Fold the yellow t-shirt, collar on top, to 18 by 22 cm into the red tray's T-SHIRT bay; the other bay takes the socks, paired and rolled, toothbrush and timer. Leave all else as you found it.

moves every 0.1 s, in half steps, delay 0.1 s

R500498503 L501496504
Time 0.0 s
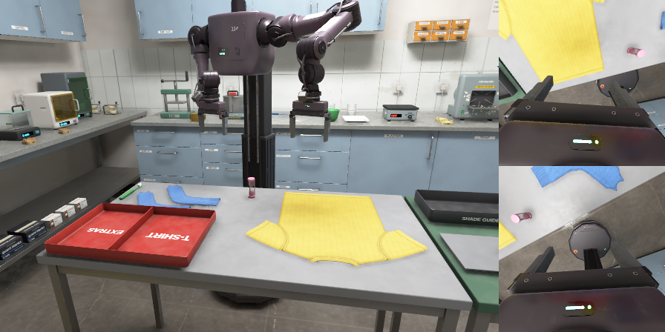C519 R461569570500600500416500554110e442541655 L550563511500600500416500554110e590459563

hold
Re488498492
Re478498490
hold
Re491498492
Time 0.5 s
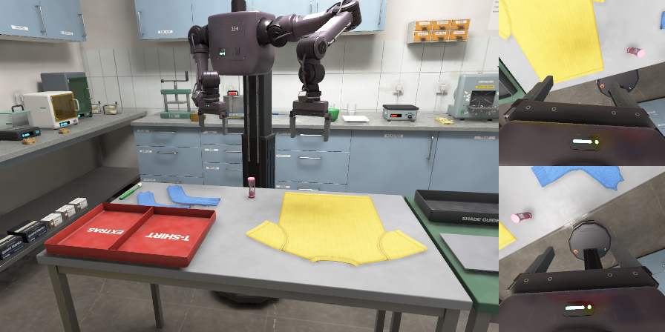C519 R461569570500600500416500554110e439541654 L550563511500600500416500554110e590459563

hold
hold
hold
B502501504
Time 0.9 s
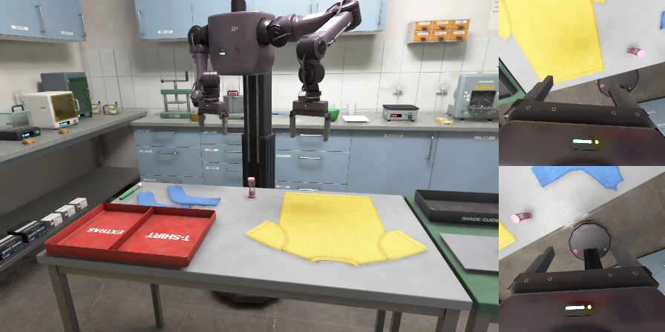C519 R461569570500600500416500554110e438540654 L550563511500600500416500554110e590459563

B508505515
B516509529
B522513541
L502504496 B528517551
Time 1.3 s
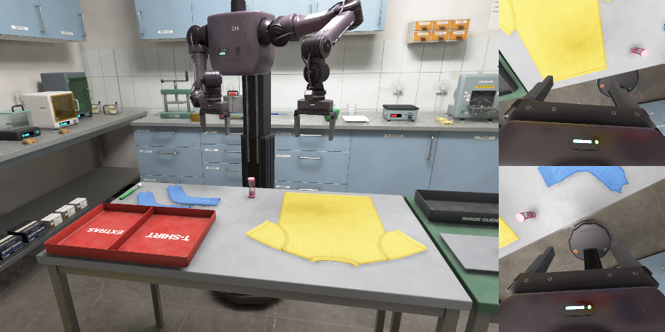C519 R466569563500600500412500548110e439540641 L559562510500600500412500548110e597459564

B532521560
B535523567
B537524571
B538525573
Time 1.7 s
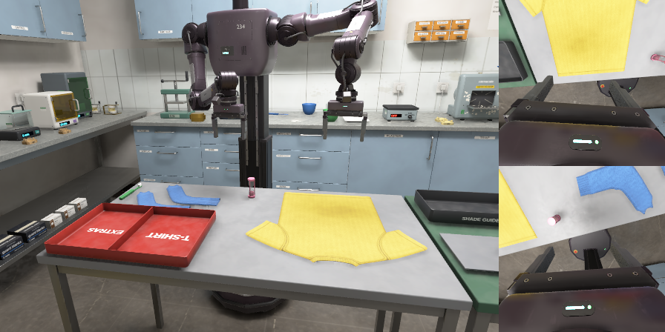C519 R482569543500600500406500533110e442540620 L583563506500600501406500533110e610459566

B537525572
B535523568
B533520562
B529518554
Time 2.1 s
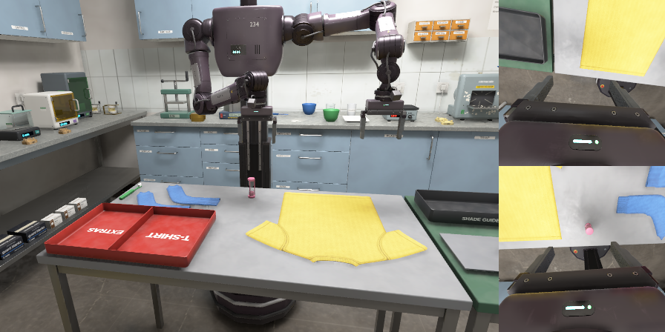C519 R512569522500600500400500509110e455540583 L619563510500600500400500509110e632459577

B523515545
B517510533
B510506520
hold
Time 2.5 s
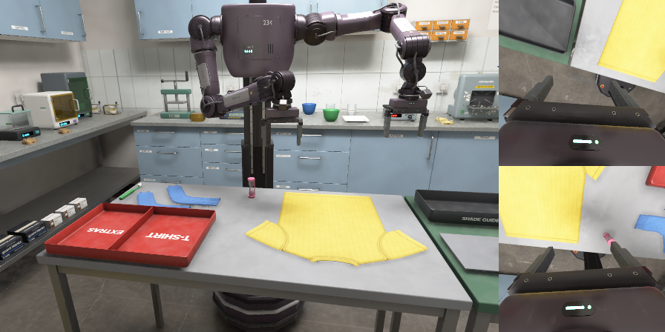C519 R529569514499600500400500497110e463540570 L636564515499600500400499497110e640460583

hold
hold
hold
hold
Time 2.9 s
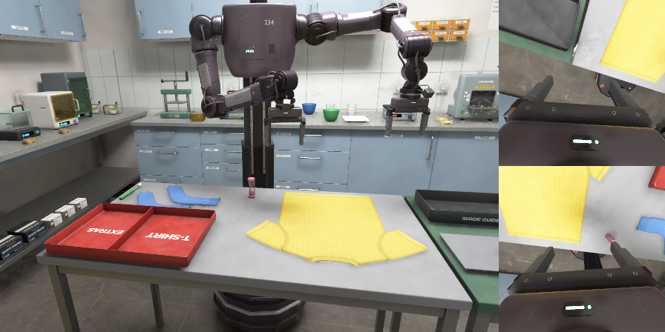C519 R529569514500600500400500496110e463540570 L636563517500600500400500496110e640459582

hold
hold
hold
hold
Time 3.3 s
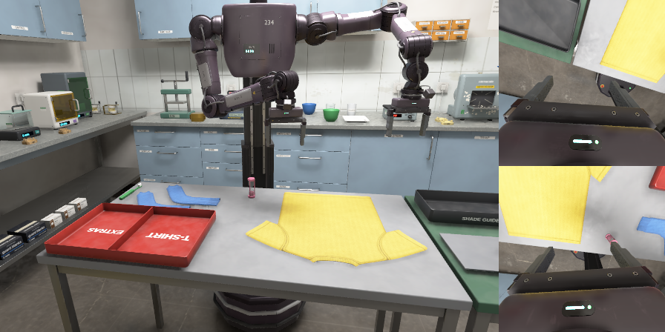C519 R530569514500600500400500496110e463540570 L637563516500600500400500496110e640459582

R497498503 B501500501
B504502508
B511506520
B518510534
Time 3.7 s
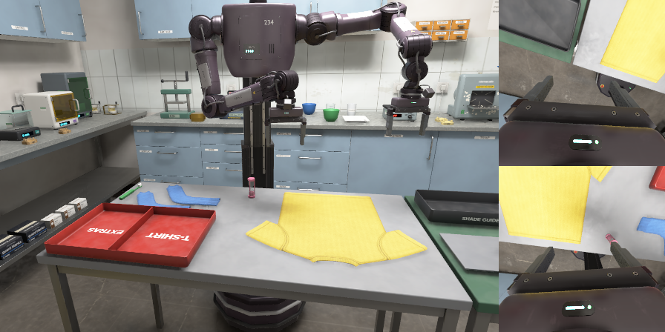C519 R531569513500600500400500494110e466540566 L638563518500600500400500494110e642459583

B525513545
B531516555
B535519563
B537521569
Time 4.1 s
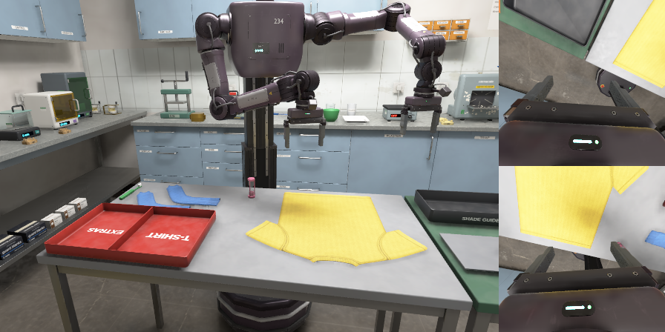C519 R553569506500600500402500479110e481540547 L658563526500600500402500479110e651459593

B538522573
B539522573
B538521571
B536520567
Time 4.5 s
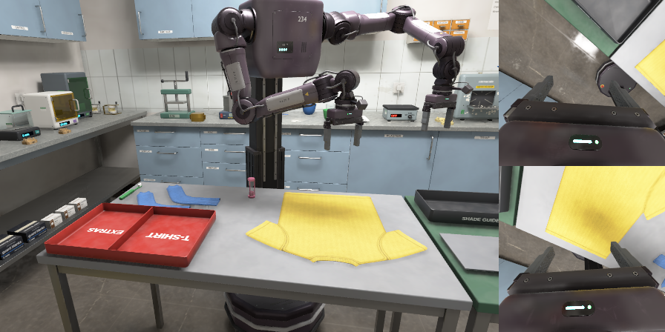C519 R585569502500600500409500458110e506540526 L683563545500600500409500458110e662459609

B532518561
B528515551
B522512541
B515508529
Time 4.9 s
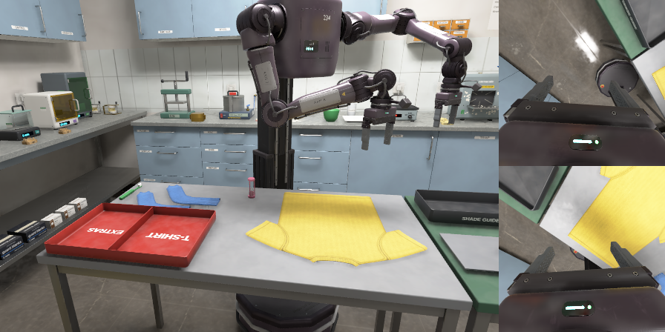C519 R609569503499600500417500444110e522540516 L698563562500600500417500444110e666459620

B508504516
hold
hold
hold
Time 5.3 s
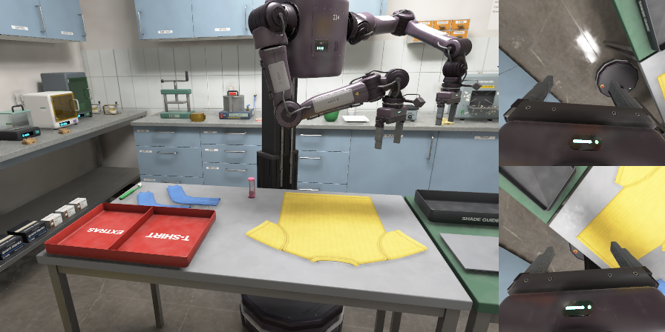C519 R616569505500600500421500439110e530540513 L702563569500600500421500439110e667460625

hold
hold
hold
hold
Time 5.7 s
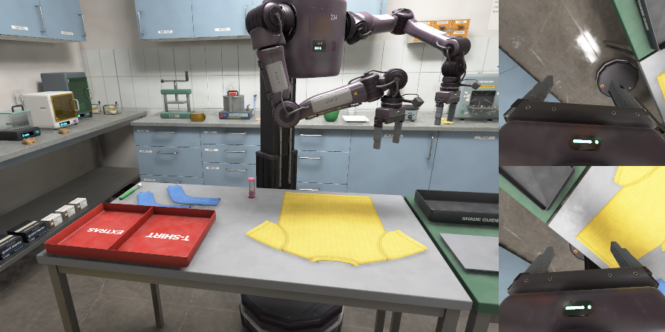C519 R616569505500600500420500439110e530540513 L702563569500600500421500439110e667459624

hold
hold
R495504491500504500494
R495512478500508500488
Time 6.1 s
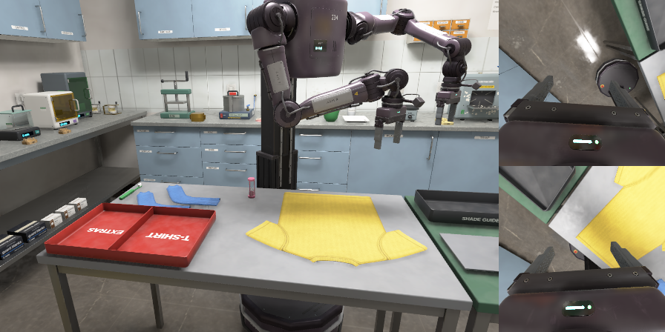C519 R616569505500600500420500440110e530540513 L702563569500600500421500439110e667459624

R495518467500512500500
R493522461500514500482
R494524456499516498500
R491528450499518498482
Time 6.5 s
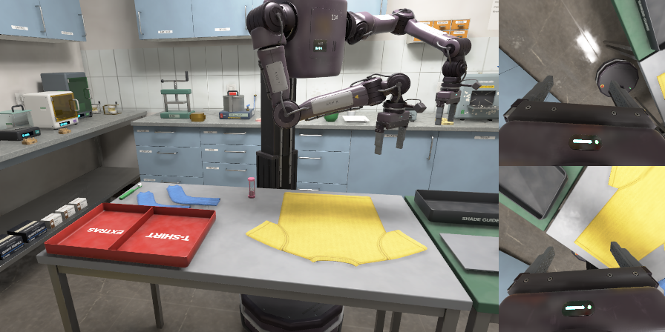C519 R616573497499600500415500448096e529540512 L702563569500600500421500439110e667459624

R490532445500520500500
R489534441500522500494
R491536437499524498500
R491538434499524498494
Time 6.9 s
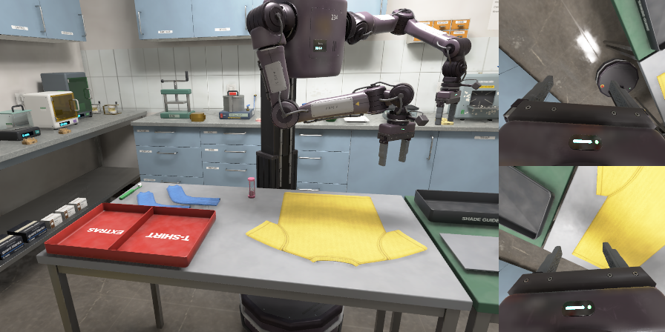C519 R614581484500600500407500462079e529540511 L702563569500600500421500439110e667459624

R490538433500524500500
R490538433500526500494
R490540433499526498500
R490538433499526498494
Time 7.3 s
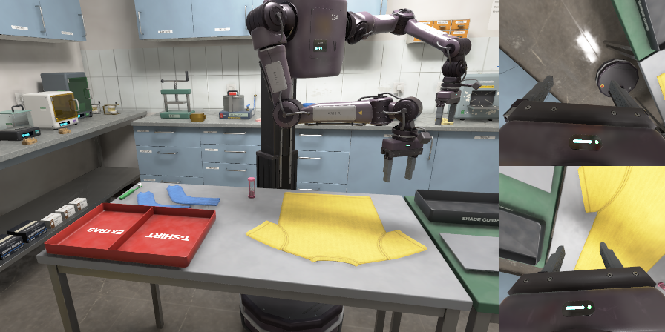C519 R613590469500600500402500481067e532539509 L702563569500600500421500439110e667459624

R491538434500524500500
R491536437499522498493
R489534441499522498500
R490530445500520500494
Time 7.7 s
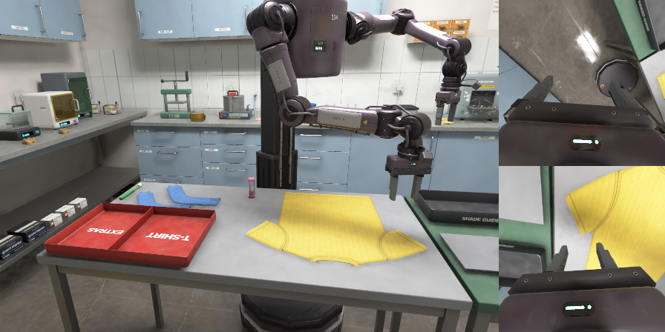C519 R611599454500600500400500499054e538537505 L702563569500600500421500439110e667459625

R494526450499518498500
R494524456497516500494
R493520464498514501500
R494516471500512500494
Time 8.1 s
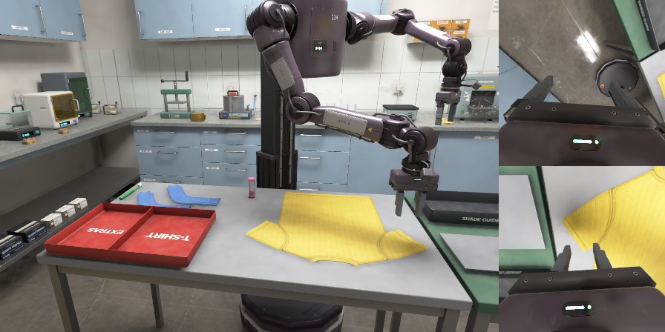C519 R610605444500600500401500513042e543533501 L702563569500600500421500439110e667459625

R494510481499508498500
R495504488499504498500
R496500495
hold
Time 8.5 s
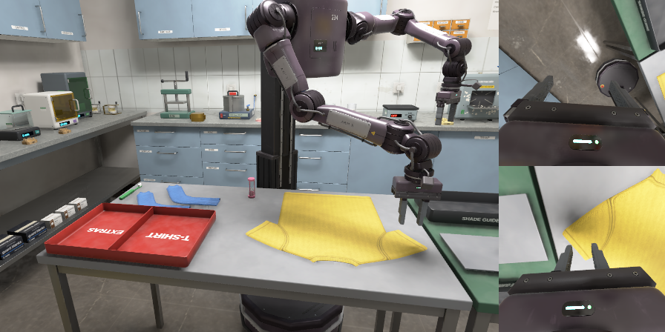C519 R609608439500600500402500518036e545532499 L702563569500600500421500439110e667459625

hold
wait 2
R493498501
hold
hold
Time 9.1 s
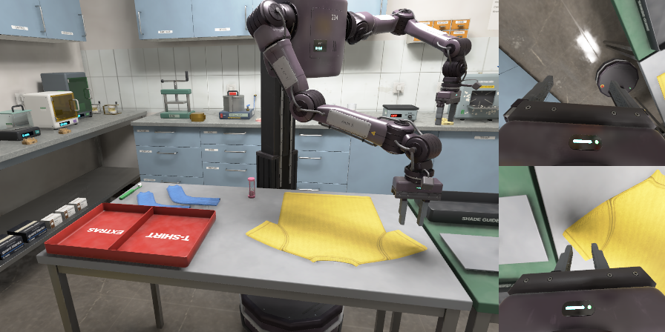C519 R609608440500600500402500518036e544532499 L702563569500600500421500439110e667459625

hold
hold
L495502504
L495508507499502498500
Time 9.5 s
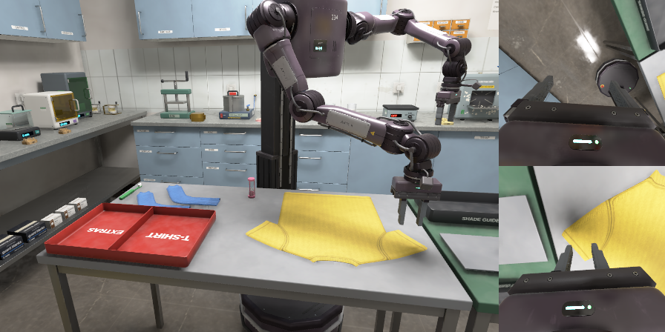C519 R609608440500600500402500518036e544532499 L702564569500600500420500439110e667459625

L492516509497506497500
L489524509497508497500
L486532512496508495500e493530514
L482540513496508495500e488544523
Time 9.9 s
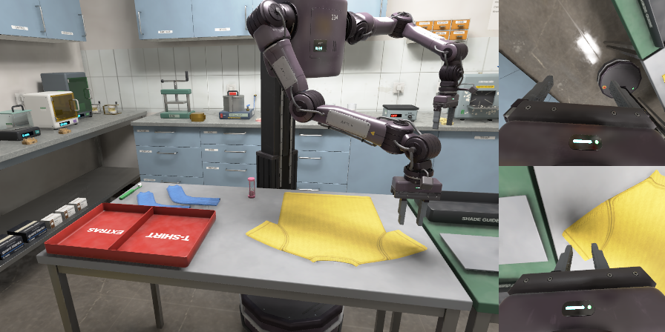C519 R609607440500600500402500518036e544532499 L701570570502600498417500444110e666465628

L477546510495510494500e485548523
L472550508495514494500e481550524
L465556506495514494500e477558522
L457560499496514493500e471568522
